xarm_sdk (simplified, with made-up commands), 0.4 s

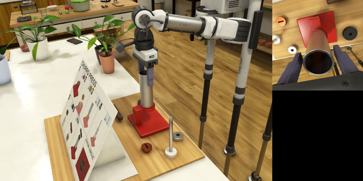R 684 322 225, 0 0 -100, 13 -99 0, 62. Base. Camera 912 1082 648, -21 -83 -51, -96 28 -7
arm.set_servo_cartesian([683.6, 322.1, 225.5, -179.9, 0.0, 7.2])
arm.set_gripper_position(480)
base.move(0.0, 0.0, 0.0)

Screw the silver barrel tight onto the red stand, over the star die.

arm.set_servo_cartesian([684.3, 321.8, 225.6, -179.7, -0.3, 39.7])
arm.set_gripper_position(483)
